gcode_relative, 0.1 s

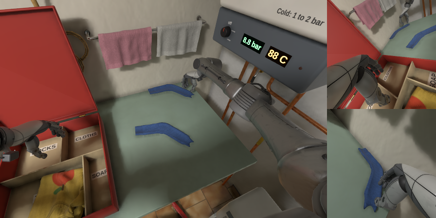R 851 -324 43, 2 2 -100, 85 53 3, 36, tips 14 24 134, 25 77 135, 6 77 135, -11 77 132. L 497 322 162, 5 -2 -100, -92 38 -6, 69, tips 12 -9 134, 25 -93 135, 7 -93 135, -11 -94 131. Base. Head -12 46. Camera 135 -15 646, 68 -14 -72, -20 -98 0

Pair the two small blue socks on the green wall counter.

T1 G91 G1 X-1.0 Y-0.1 Z-2.1 A0.0 B0.0 C0.0 S36.0
T1 M100 (thumb) 0.6 1.6 0.0
T1 M100 (index) 0.0 -1.5 0.0
T1 M100 (middle) 0.0 -0.9 0.0
T1 M100 (ring) 0.0 -1.5 0.0
T2 G91 G1 X0.0 Y0.0 Z0.0 A0.0 B0.0 C0.0 S69.0
